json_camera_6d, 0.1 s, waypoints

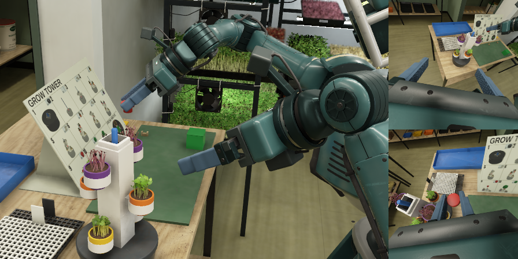R -146 -60 1091, -77 61 20, -10 -42 90, 28. L 31 27 665, -67 27 69, 63 -29 72, 110. Base. Camera 737, 4 -91 -41
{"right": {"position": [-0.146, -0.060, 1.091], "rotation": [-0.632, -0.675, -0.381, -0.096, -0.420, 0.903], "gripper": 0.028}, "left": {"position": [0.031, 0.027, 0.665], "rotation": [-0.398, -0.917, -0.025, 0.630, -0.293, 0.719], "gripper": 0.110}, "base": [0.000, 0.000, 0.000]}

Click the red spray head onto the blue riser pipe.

{"right": {"position": [-0.149, -0.062, 1.036], "rotation": [-0.632, -0.683, -0.365, -0.071, -0.418, 0.906], "gripper": 0.018}, "left": {"position": [0.031, 0.027, 0.666], "rotation": [-0.389, -0.921, -0.024, 0.633, -0.286, 0.719], "gripper": 0.110}, "base": [0.000, 0.000, 0.000]}
